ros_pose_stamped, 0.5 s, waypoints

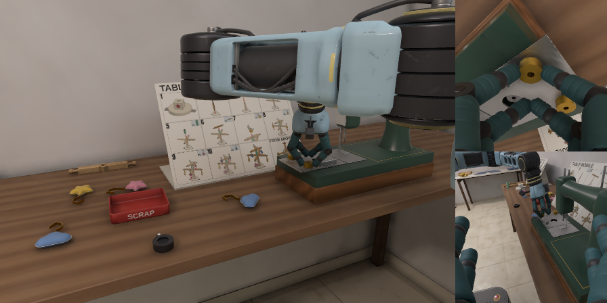R 369 -337 266, 19 98 -7, 98 -20 -9, 112, tips 19 -66 131, 19 66 131, -19 66 131, -19 -66 131. L 501 79 96, 21 -14 -97, 56 83 0, 17, tips 18 16 131, 19 -17 131, -19 -6 127, -19 6 127. Camera -162 516 370, 90 -31 -31, -33 -94 -2
right_pose: {position: {x: 0.3686, y: -0.3368, z: 0.2655}, orientation: {x: -0.584, y: -0.440, z: -0.507, w: 0.456}}
right_gripper: {position: 0.1117}
right_thumb: {thumb_x: 0.0186, thumb_y: -0.0658, thumb_z: 0.1312}
right_index: {index_x: 0.0186, index_y: 0.0657, index_z: 0.1312}
right_middle: {middle_x: -0.0186, middle_y: 0.0657, middle_z: 0.1312}
right_ring: {ring_x: -0.0186, ring_y: -0.0657, ring_z: 0.1312}
left_pose: {position: {x: 0.5010, y: 0.0791, z: 0.0956}, orientation: {x: 0.292, y: 0.948, z: -0.036, w: 0.123}}
left_gripper: {position: 0.0167}
left_thumb: {thumb_x: 0.0178, thumb_y: 0.0159, thumb_z: 0.1309}
left_index: {index_x: 0.0186, index_y: -0.0170, index_z: 0.1306}
left_middle: {middle_x: -0.0186, middle_y: -0.0059, middle_z: 0.1271}
left_ring: {ring_x: -0.0186, ring_y: 0.0059, ring_z: 0.1271}

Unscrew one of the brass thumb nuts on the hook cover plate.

right_pose: {position: {x: 0.3685, y: -0.3363, z: 0.2646}, orientation: {x: -0.584, y: -0.440, z: -0.507, w: 0.456}}
left_pose: {position: {x: 0.4993, y: 0.0988, z: 0.0956}, orientation: {x: -0.357, y: 0.925, z: 0.048, w: 0.122}}
left_gripper: {position: 0.0029}
left_thumb: {thumb_x: 0.0188, thumb_y: 0.0038, thumb_z: 0.1259}
left_index: {index_x: 0.0176, index_y: 0.0013, index_z: 0.1237}
left_middle: {middle_x: -0.0186, middle_y: 0.0001, middle_z: 0.1242}
left_ring: {ring_x: -0.0186, ring_y: -0.0001, ring_z: 0.1242}
